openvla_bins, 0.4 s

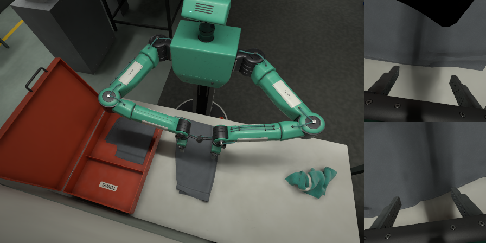R 13 125 1096, 4 45 89, -26 87 -42, 94. L 186 154 1050, 4 45 89, 27 -86 42, 96. Base. Camera 1944, -4 -45 -89

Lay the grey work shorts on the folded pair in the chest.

127 130 133 128 128 128 193 127 131 134 128 128 128 194 128 128 128
